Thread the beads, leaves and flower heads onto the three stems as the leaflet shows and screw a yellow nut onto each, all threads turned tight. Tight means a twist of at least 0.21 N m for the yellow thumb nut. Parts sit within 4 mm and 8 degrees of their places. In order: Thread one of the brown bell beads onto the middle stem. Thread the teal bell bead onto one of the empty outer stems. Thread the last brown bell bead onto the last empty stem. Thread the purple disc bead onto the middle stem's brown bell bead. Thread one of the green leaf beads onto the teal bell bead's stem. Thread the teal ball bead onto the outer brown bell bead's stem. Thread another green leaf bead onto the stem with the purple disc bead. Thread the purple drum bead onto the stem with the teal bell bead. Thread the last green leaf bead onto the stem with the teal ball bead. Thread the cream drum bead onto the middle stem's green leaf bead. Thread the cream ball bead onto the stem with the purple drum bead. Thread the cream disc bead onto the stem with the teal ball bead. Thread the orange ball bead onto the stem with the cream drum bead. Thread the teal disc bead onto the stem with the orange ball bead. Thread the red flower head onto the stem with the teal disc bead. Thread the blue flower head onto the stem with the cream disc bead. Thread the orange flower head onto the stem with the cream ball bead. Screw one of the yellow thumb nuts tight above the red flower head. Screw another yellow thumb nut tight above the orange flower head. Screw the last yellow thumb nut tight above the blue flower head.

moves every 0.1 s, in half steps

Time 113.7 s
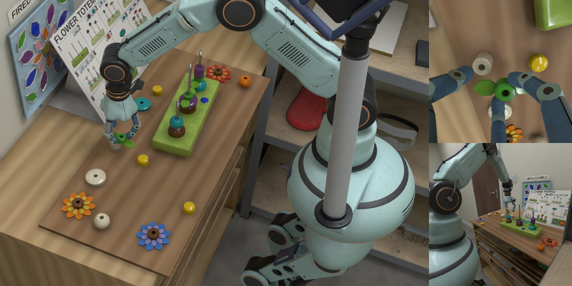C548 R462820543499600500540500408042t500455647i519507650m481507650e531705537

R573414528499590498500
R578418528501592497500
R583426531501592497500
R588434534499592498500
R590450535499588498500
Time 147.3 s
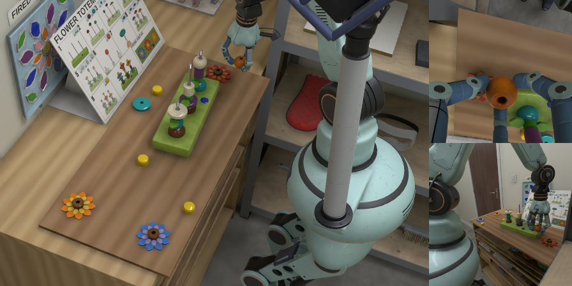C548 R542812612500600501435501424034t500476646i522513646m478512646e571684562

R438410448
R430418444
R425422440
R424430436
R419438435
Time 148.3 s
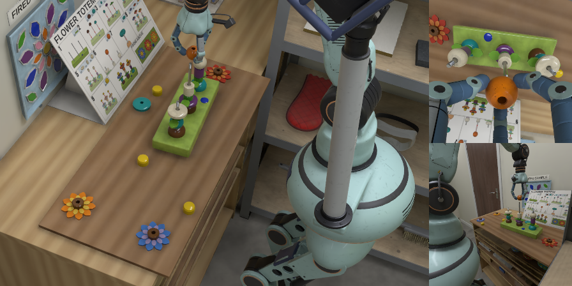C548 R506781581500600501435501424034t500476646i522513646m478512646e572678542

hold
hold
hold
R501510502
R501520502
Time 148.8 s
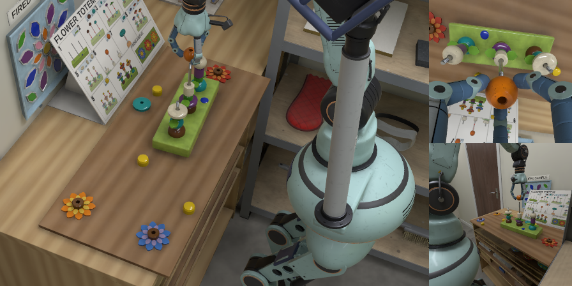C548 R505782580500600500435500424034t500476646i522513646m478512646e571678542

R501522502
R501524502
R500536500
R500552500i489493495
R500572500
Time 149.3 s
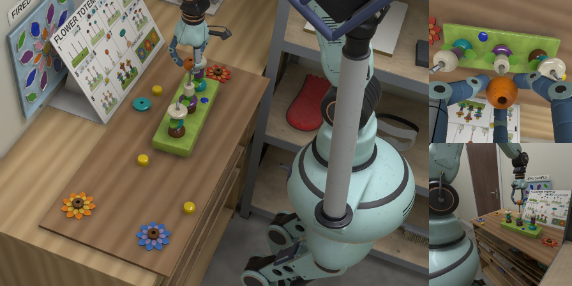C548 R505792581500600500435500424034t500476646i522513646m479512646e567680545

R500582500
R500560500
R500528500
hold
R500502500
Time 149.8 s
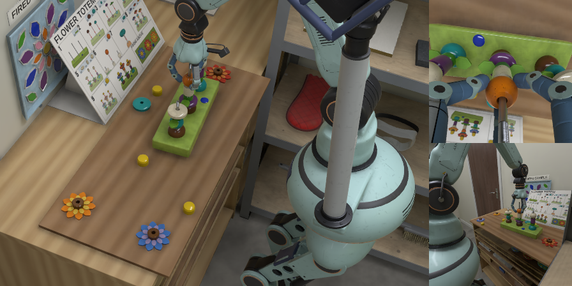C548 R505805581500600500435500424034t500476646i523513646m479512646e561684548

hold
hold
R500498500t500506498i492495496m507496497
Rt500502499i497498499m503499499
R500496500t500499500i501500500m499501500
R500494500t500497500i502501500m497502500
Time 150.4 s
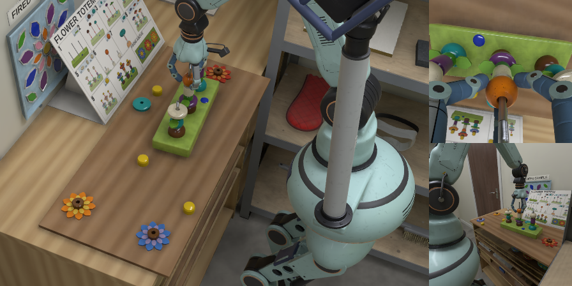C548 R505804581500600500435500424037t500475646i524513646m477513646e561684548

R498484501t500495500i504502500m496502500
R490474503500502500500t500484500i513508500m488507500
R468468510500508500500t500487500
R443474518500512500500t500491500i507505500
R422500524499520498500m497502500
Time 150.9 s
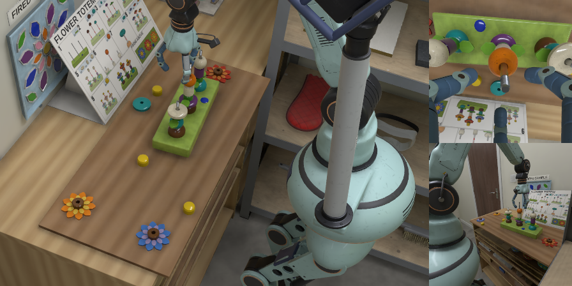C548 R496798583500600500430500429065t500460646i536521646m466520646e560685548

R414528527500526500500i499500500
R416558526500528500500
R422580524501528502500
R431592519501526502500
R442592516501520502500
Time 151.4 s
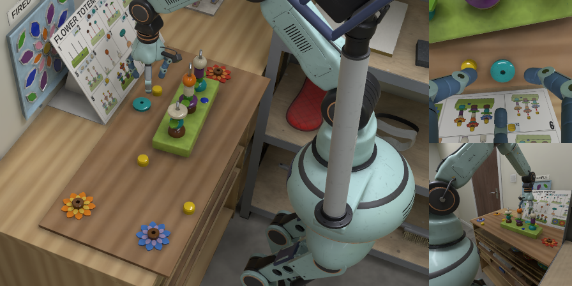C548 R475816589501600499414501448064t500460646i535521646m466520646e540702557

R464578511501512502500
R481556506
R492528502
R500510500
hold
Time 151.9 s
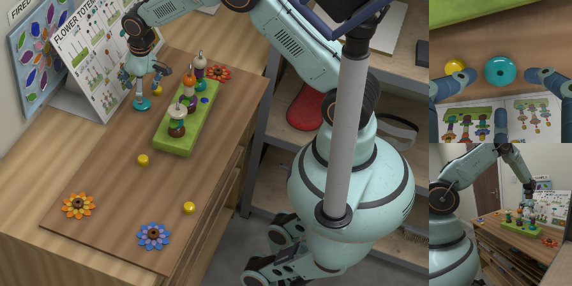C548 R471827591500600500413500451064t500460646i535521646m466520646e533712560

hold
R500518500
R500538500
R500550500
R501550502
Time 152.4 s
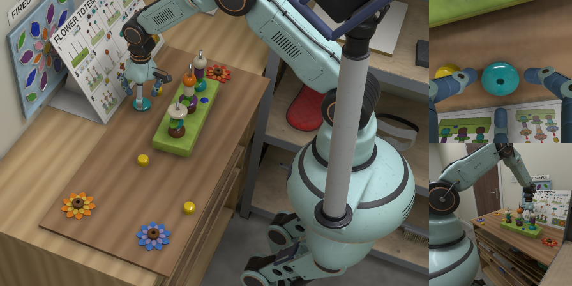C548 R471835591500600500413500451064t500460646i535521646m466520646e530715561

R500540500
R500522500
R500510500
hold
R500500500
Rm499500501
Rt500505500i495497500m504497500
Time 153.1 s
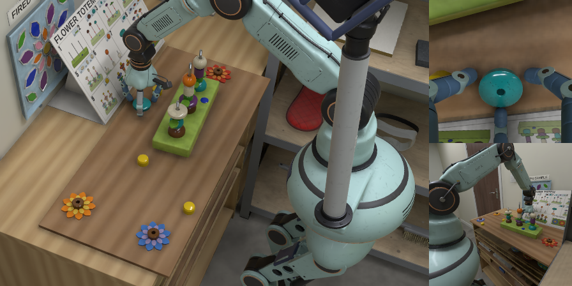C548 R471839591500600500413500451064t500460646i535521646m466520646e529719562

Rt500511500i490494500m510494500
Rt500511500i490494500m510494500
Rt500510500i491494500m509494500
Rt500501499i497498499m501499499
Rt500505497i493495496m506497497
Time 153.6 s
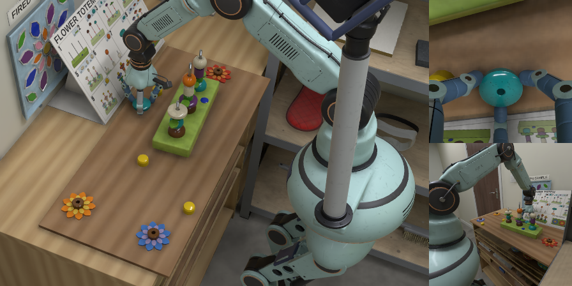C548 R471839591500600500413500451050t500467647i529517648m472516647e529719562

R500498500t500508497i489493495m510494496
R502476499t500508497i490493496m510495496
R506450498m509495497
R517422495
R527398492
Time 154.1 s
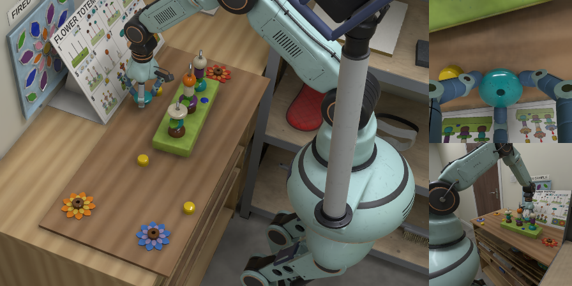C548 R473829590500600500413500451049t500467646i528516646m473516646e533712560

R532386490
R538386488
R542386487
R548386485
R555400483
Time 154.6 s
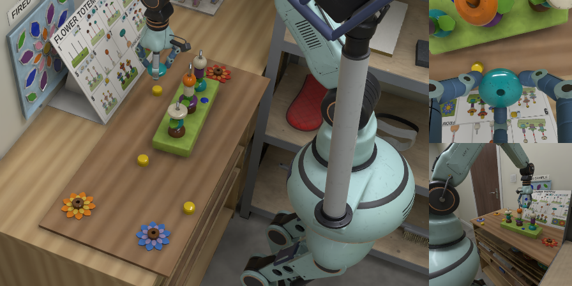C548 R484798587499600500413499451049t500467646i528516646m473516646e550692552

R562412479
R568434477
R571456478
R563478480
R548492485
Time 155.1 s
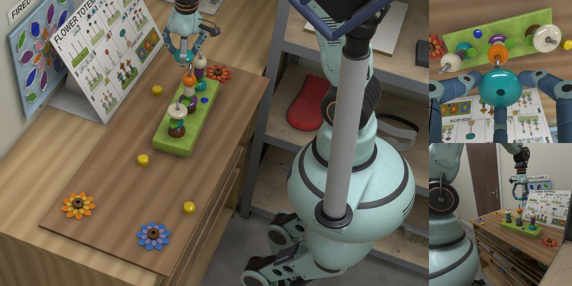C548 R502783581499600500413499451049t500467646i528517646m473516646e568679544

R527498492
hold
hold
hold
R500508500
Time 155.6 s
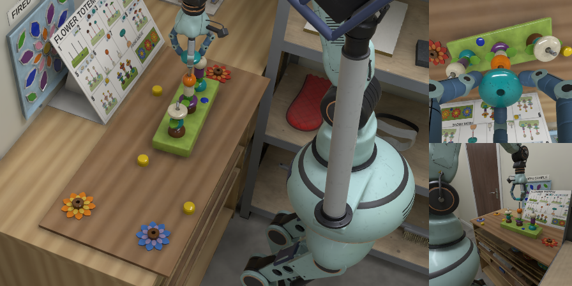C548 R505783580500600500413500451049t500467646i528517646m473516646e571678542

R500516500
R498520501i491492496
R498524501
R500546500
R502564499
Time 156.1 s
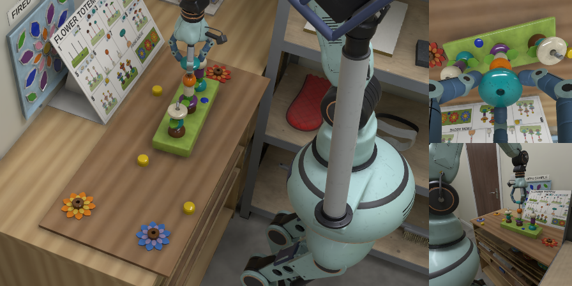C548 R505790580500600500413500451049t500467646i529516646m473516646e567680544

R500550500
R500526500
R500508500
hold
R500500500
hold
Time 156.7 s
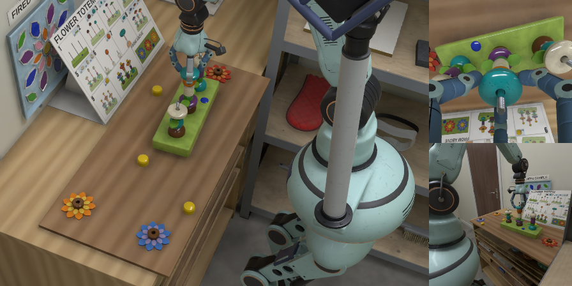C548 R505798581500600500413500451049t500467646i529516646m473516646e564682546

Rt500508498i490494497m507495498
Rt500500501i497498500m500499501
Rt500482505i512507504m484509505
Rt500466504i530518504m466520504
R500502500t500458500i535521501m462523500
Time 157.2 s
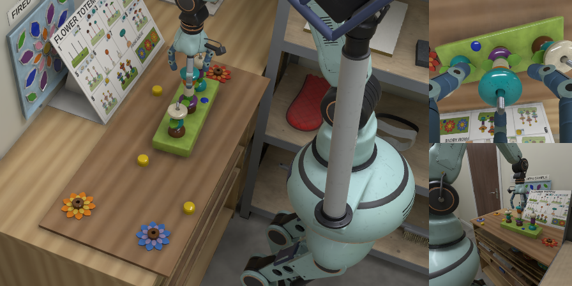C548 R505797580500600500413500451097t500442651i547527651m451528652e564682546

Rt500469496i527516497m474515496
Ri517510496m485509495
hold
Rt500497499
hold
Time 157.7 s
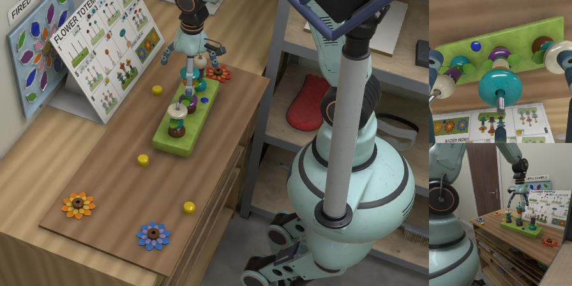C548 R505798580500600500413500451142t500418647i570540647m429541646e564682546

R500494500t500499500
R501472504
R505448511
R520442530500506500500
R533450553500512500500
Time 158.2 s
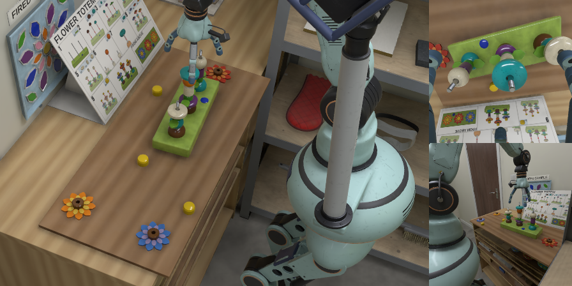C548 R508787585500600500411500454142t500418647i570540647m429541646e569680545

R548468581500520500500
R560492601500528500500
R564520606499530498500
R563544602501530497500
R558568593502530499500
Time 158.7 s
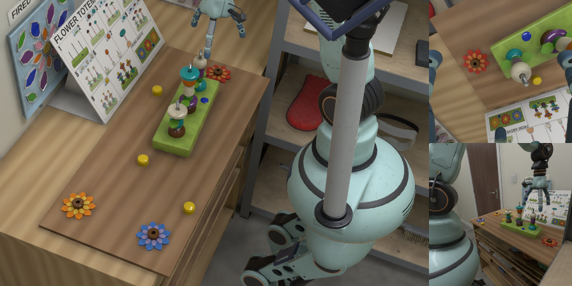C548 R524791612500600499402500478142t500418647i570540647m429541646e571681554

R553588584502528499500
R545604572502524499500
R537614558502518499500
R523604535
R509586516
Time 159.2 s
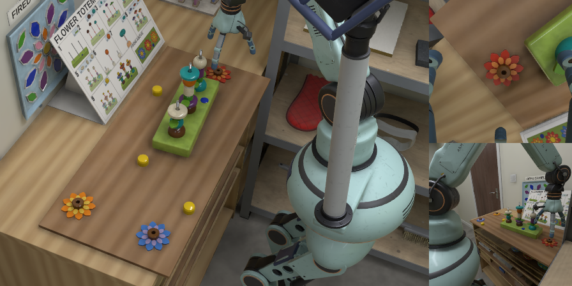C548 R533818627500600499400500494142t500418647i570540647m429541646e564693573

R495558504
R485532498
R483514499
R485506500
R490504503
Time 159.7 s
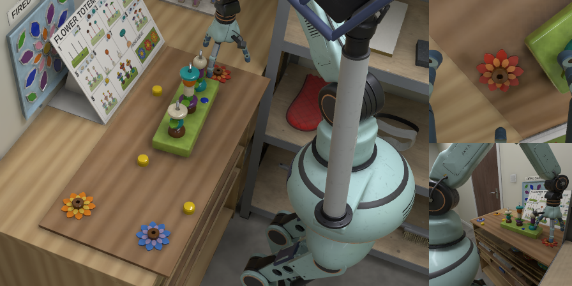C548 R530824628500600500400500493142t500418647i570540647m429541646e560698577

R492502502
R494500502
hold
R498500501
hold
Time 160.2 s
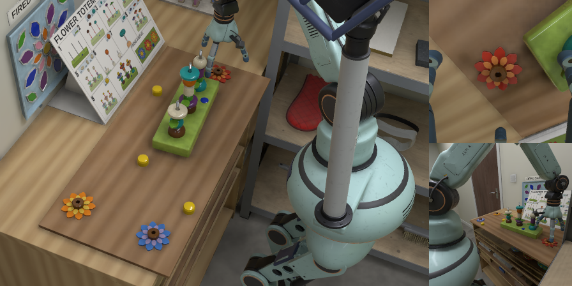C548 R529824628500600500400500493142t500418647i570540647m429541646e560699577

hold
hold
R500502500500494500500t500512500i490495500m511494501
R500504500500486500500
R501504502500474500500t500510499i491495499m510494500
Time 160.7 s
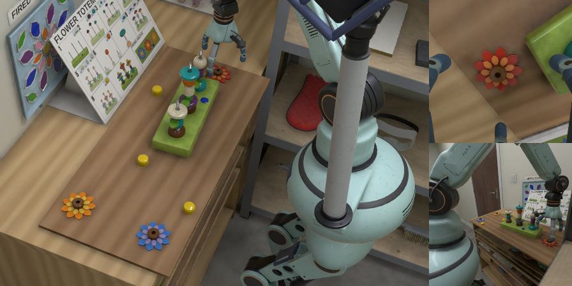C548 R529825628500600500401500486126t500429647i561535647m439536647e560699577

R501504504500462500500t500507499i492495499m508495499
R501504504500454500500t500506499i491495499m508495499
R499506504500452500500t500506500i490494500m509495500
R499506504500450500500t500506500i489494500m510494500
R501506502500450500500t500507500i489494500m510494500
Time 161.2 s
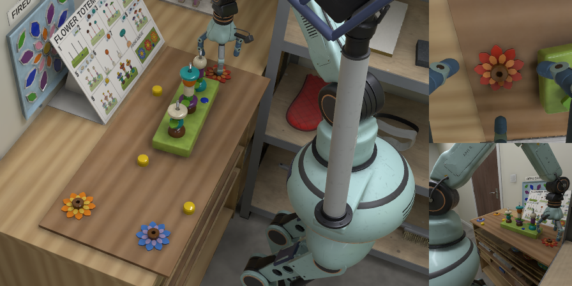C548 R529826629500600500417500444098t500438647i547527647m452528647e559700578

R501504502500456500500t500508500i489494500m510494500
R501504502500464500500t500509500i490494496m510494497
R501504502500474500500t500509500i490494492m510494493
R501506502501482502500t500509500i488493487m510494489
Rt500510498i490494490m511494489
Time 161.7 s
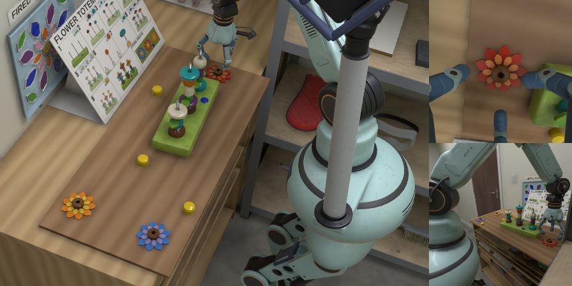C548 R529828630500600500435500424063t500452646i529517636m469518638e559701579

R500504500500498500500t500512493i496498494m509495493
R500504500t500512490i497498498m504498497
R500506500t500512489m502499499
R500506500t500510495i497498499m504498498
R500506500t500506501i489494495m511493494
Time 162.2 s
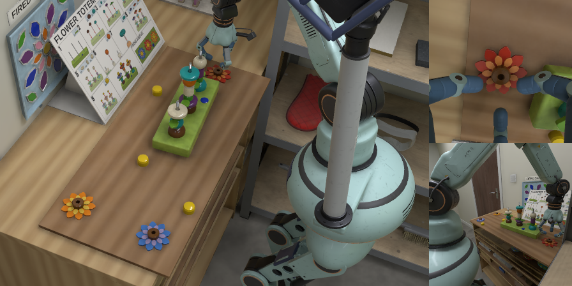C548 R529829630500600500435500424040t500471635i524514632m477514632e559702580

R500504500t500496503i499500500m500499500
R500504500t500499497m497502501
R500504500t500501496
R500506500
R500506500t500503498i494496497m506496497
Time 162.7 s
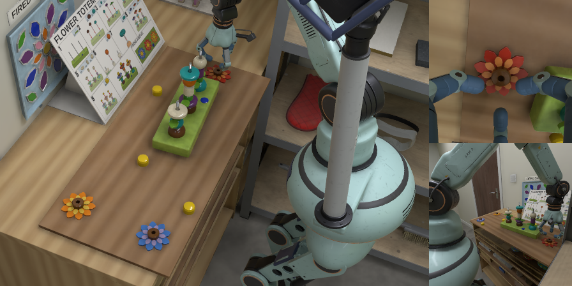C548 R529830630500600500435500424040t500471633i524514632m476514632e558703580

R500510500t500510494i486492492m514492492
R500532500t500501500i502501501m499501501
R500554500
R500550500
R500532500
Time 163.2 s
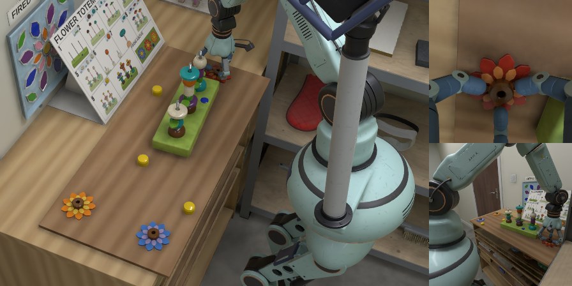C548 R529840630500600500435500424038t500473633i524514633m477514632e556708584

R502514499t500499500
Rm499500500
R500500500
hold
Rt500506500i495497500m505497500
Rt500512500i489494500m510494500
Rt500512500i489494500m510494500
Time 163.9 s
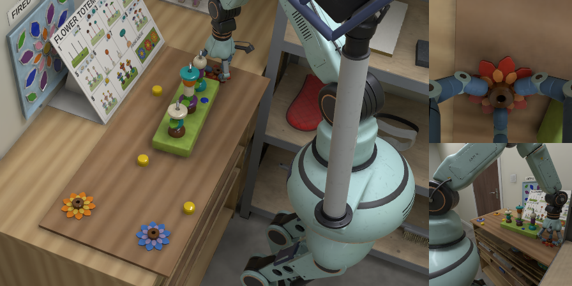C548 R529841630500600500435500424030t500478633i520512633m480512633e555709585

Rt500509500i489494500m510494500
Rt500498498i498498497m502499498
Rt500500496i495496495m505497495
Rt500503494i492495492m508496492
Rt500504497i492496495m507497495
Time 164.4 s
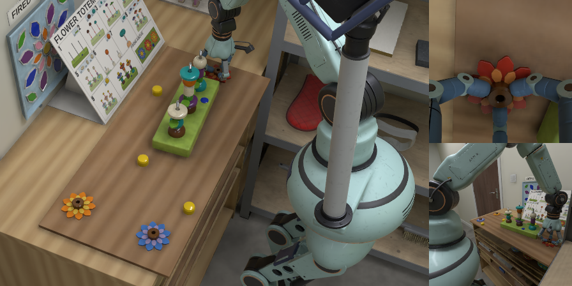C548 R529841630500600500435500424025t500479632i518510633m482509632e555709585

R500494500
R500470500i493497496
R499440498
R496404495
R495380489
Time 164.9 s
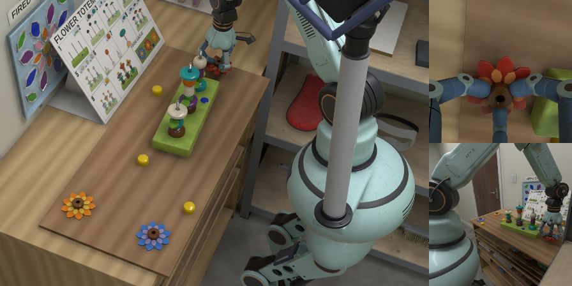C548 R529829629500600500435500424025t500479632i518510632m482509632e558702579

R489368478500506500500
R481368464499512498500
R472374450499518498500
R467384439498522501500
R462396424498524501500
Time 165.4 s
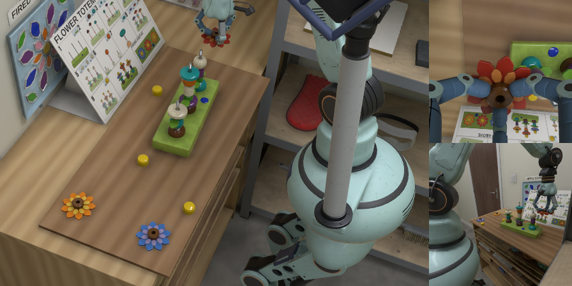C548 R523794618500600501426500433025t500479632i518510632m482509632e568685560

R457412415497524499500
R452436406497524499500
R450462400497524499500
R447486395498524501500
R447504397500520500500
